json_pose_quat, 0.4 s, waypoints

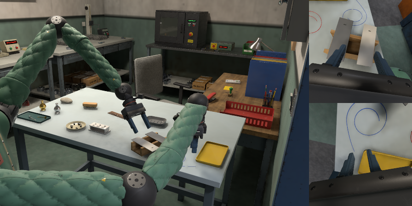R 911 79 78, 0 0 -100, 14 99 0, 32. L 704 255 97, 39 -57 -72, -82 -57 0, 72. Camera 552 -936 676, 16 92 -35, 99 -16 3
{"right": {"position": [0.911, 0.079, 0.078], "rotation": [0.002, -0.068, -0.998, 0.001], "gripper": 0.032}, "left": {"position": [0.704, 0.255, 0.097], "rotation": [0.174, 0.823, -0.430, 0.329], "gripper": 0.072}}

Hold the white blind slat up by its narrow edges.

{"right": {"position": [0.905, 0.076, 0.075], "rotation": [0.000, -0.073, -0.997, 0.002]}, "left": {"position": [0.703, 0.250, 0.098]}}
